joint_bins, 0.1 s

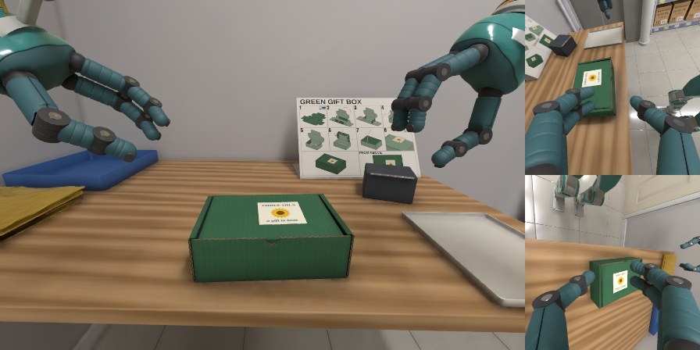R joints 67 62 -39 85 117 -92 -61, 473 -194 218, -18 60 -78, -11 77 63, 50, tips 0 -34 146, 12 33 147, -12 33 147. L joints 53 69 -31 111 112 -61 35, 449 133 226, 13 -77 -63, -97 3 -24, 50, tips 0 34 145, 12 -33 147, -12 -33 147. Torso joints 481. Base. Head 0 18. Camera 201 0 260, 95 0 -31, 0 -100 0

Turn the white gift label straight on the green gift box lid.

done
